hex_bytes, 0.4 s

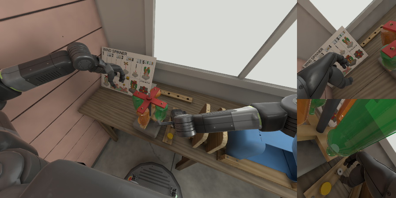R 140 555 274, 12 99 0, 4 -1 100, 33, tips 15 23 124, 24 71 125, 6 71 125, -10 40 66, -22 39 60. L -168 385 424, 0 100 0, -51 0 -86, 36, tips 15 -21 124, 24 -73 126, 6 -72 125, -10 -40 66, -21 -39 60. Base. Head 16 48. Camera 1366, -1 78 63, 100 1 0

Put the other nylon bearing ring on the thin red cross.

82A803969800800800AD97FE81B8008007E68008007E47FF8008008008008008008008008008008008009ED800800800800800800800800800800800800800800800800800800800800
